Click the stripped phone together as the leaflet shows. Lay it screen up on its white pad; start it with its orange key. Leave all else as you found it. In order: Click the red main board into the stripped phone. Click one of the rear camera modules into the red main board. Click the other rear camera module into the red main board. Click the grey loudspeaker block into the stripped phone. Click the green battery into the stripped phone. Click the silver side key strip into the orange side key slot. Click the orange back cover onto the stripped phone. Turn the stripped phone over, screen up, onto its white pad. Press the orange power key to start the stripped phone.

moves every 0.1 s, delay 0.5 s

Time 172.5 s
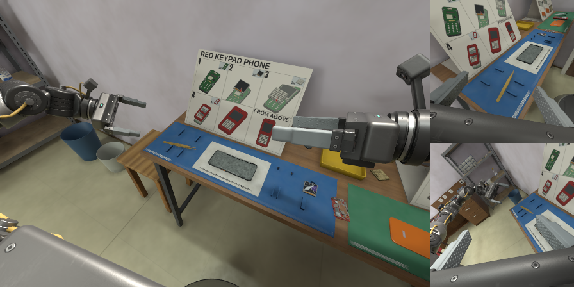C544 R528547312420530552560537571110e641547264 L439587372592538513503526403110e353563300

hold
R500499500 L500499500
R500496500e500496500 L500496500e500496500
R500491500e500491500 L500491500e500491500
R500487499e500487500 L500486499e500486500
R500483499e500483500 L500483499e500483500
R500479500e500479500 L500480500e500479500
R500476500e500477500 L500476500e500478500
R500473500e500474500 L500472500e500477500
R500474499e500475500 L500474500e500477500
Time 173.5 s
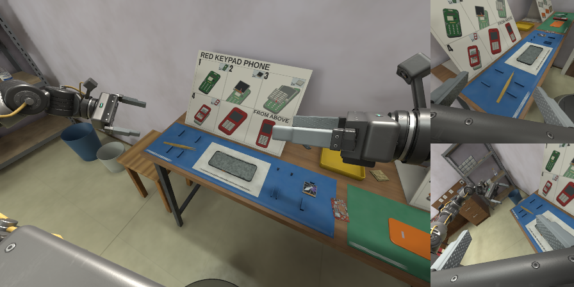C544 R528547312420530552560537571110e641546264 L439587372592538513503526403110e353563300

R500479500e500479500 L500479500e500479500
R500481500e500481500 L500481500e500481500
R500481500e500482500 L500481500e500482500
R500482500e500483500 L500482500e500482500
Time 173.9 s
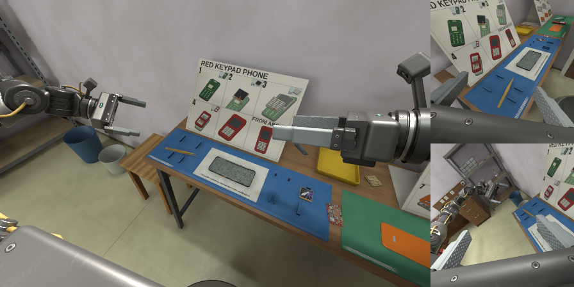C544 R528547312420530552560537571110e641546264 L439587372592538513503526403110e353563300

R500484500e500484500 L500484499e500483500
R500482500e500482500 L500482500e500482500
R500483500e500483500 L501483500e501482500
R500481500e500481500 L500481500e500481500
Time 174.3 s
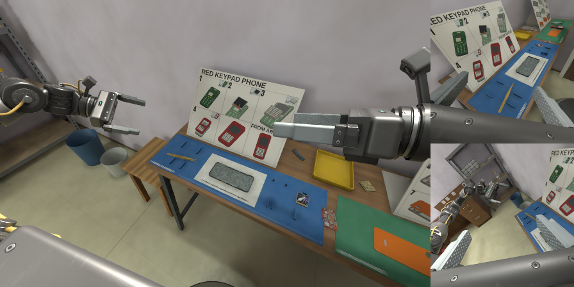C544 R528545312420530552560537571110e641545264 L439585372592538513503526403110e353562300

R500480500e500480500 L500479500e500480500
R500480499e500480500 L500479500e500480500
R501480499e500481500 L500480500e500481500
R501480500e500481500 L500481500e500481500
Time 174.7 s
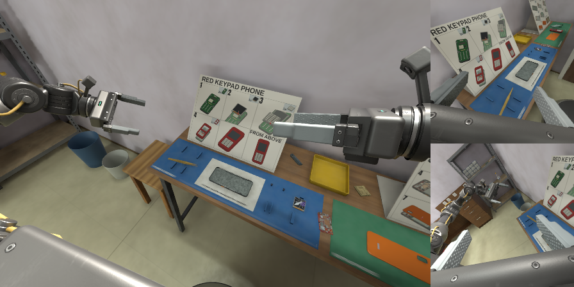C544 R528545312420530552560537571110e641545264 L439585372592538513503526403110e353562300

R500481500e500481500 L500481500e500481500
R500482500e500481500 L500481500e500481500
R500481500e500481500 L500481500e500481500
R500481500e500481500 L500481499e500481500
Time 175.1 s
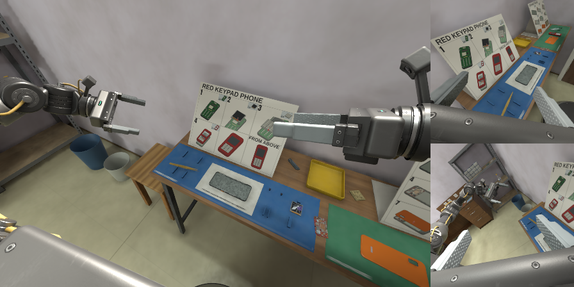C544 R528545312420530552560537571110e641545264 L439585372592538513503526403110e353562300

R500479500e500479500 L500479499e500479500
R500478500e500478500 L501478500e500477500
R500479500e500479500 L500479500e500479500
R500479500e500479500 L500479500e500480500
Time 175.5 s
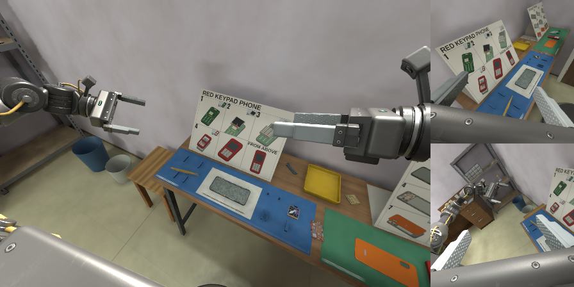C544 R528545312420530552560537571110e641545264 L439585372592538513503526403110e353562300

R500480500e500480500 L500480500e500480500
R500481499e500481500 L500481500e500481500
R500481499e500482500 L500481500e500481500
R500482500e500483500 L500482500e500482500
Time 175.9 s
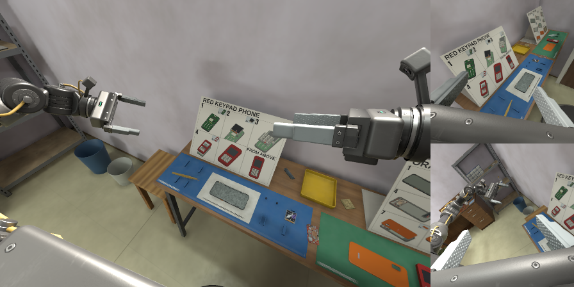C544 R528546312420530552560537571110e641545264 L439586372592538513503526403110e353563300

R500484500e500483500 L500483499e500484500
R500484500e501483500 L500484499e500482500
R501485500e501484499 L500486500e500480500
R501489500e501488499 L500489500e500485500
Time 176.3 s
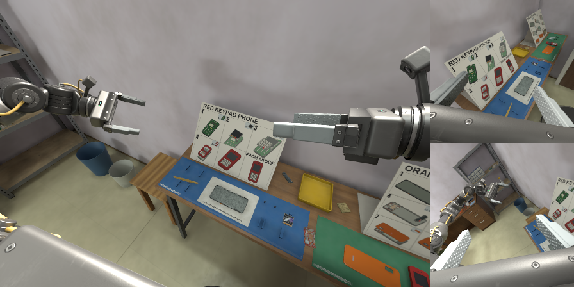C544 R528545312420530552560537571110e641545264 L439585372592538513503526403110e353562300

R500494499 L501494500e500492500
Le500498500
L500498500
hold
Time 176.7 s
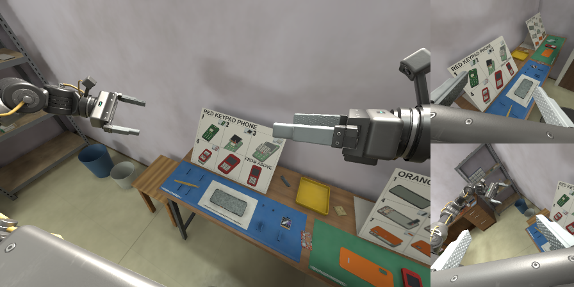C544 R528547312420530552560537571110e641545264 L439587372592538513503526403110e353562300

hold
hold
R504504501499501498500
R508510503498502496460
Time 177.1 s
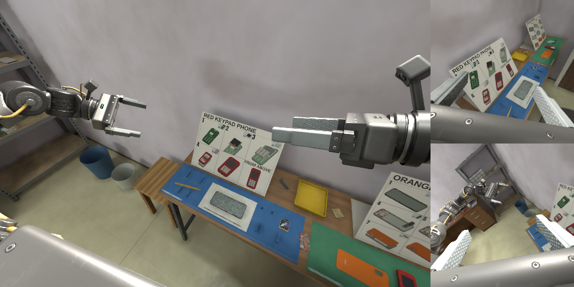C544 R528548312420530552560537571110e641547264 L439588372592538513503526403110e353563300

R513518506496503493460
R518526508494504491460
R523535510492505488460
R527540512491506487466
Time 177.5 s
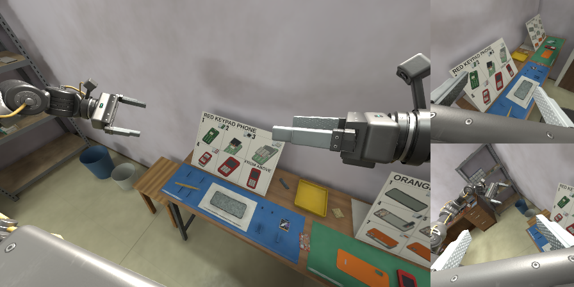C544 R528547312420530552560537571110e641546264 L439587372592538513503526403110e353563300

R529544512490507486500
R529545511489508486500
R529546510489509487500
R529548509489510488500
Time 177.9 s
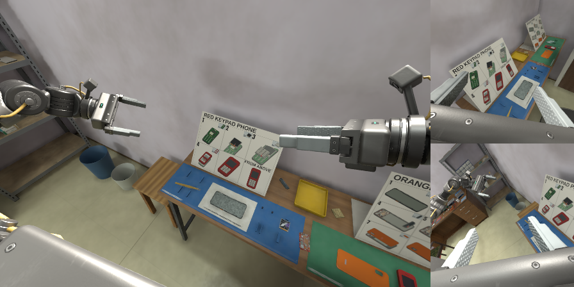C544 R535556315427542553567534565078e642546262 L439587372592538513503526403110e353563300

R528549507490510489500e497507506
R527549505491510490500e498509505
R527550503493511491500e499514504
R526550501494512493500e499519501 L500500500
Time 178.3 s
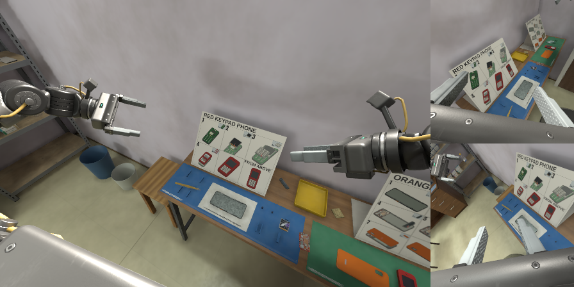C544 R547575320442563552580529553051e642546262 L439587372592538513503526403110e353563300

R524550500495512494500
R523551498497512494500
R521551496499512495500
R519550494500512495500
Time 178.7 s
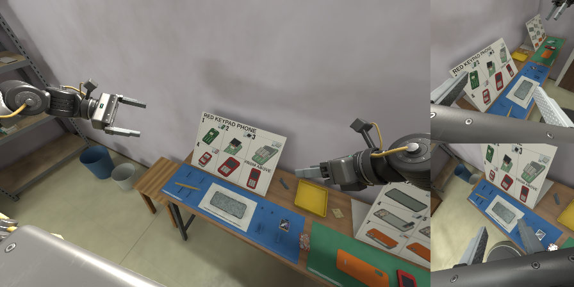C544 R559597322460578549590523537051e641550264 L439587372592538513503526403110e353563300

R518551492501512496500
R517550491503512496500
R517551489504512496500
R515550488505512496500e500539474
